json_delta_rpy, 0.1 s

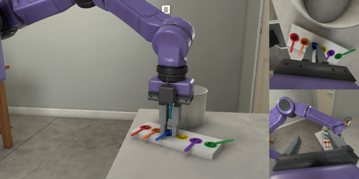R 376 -14 343, 40 84 -38, 91 -42 2, 94. L 581 58 28, -2 3 -100, 95 -30 -3, 17. Camera 543 -497 262, -8 97 -24, 100 8 -1

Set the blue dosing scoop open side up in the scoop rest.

{"left": {"grip": 0.24}}
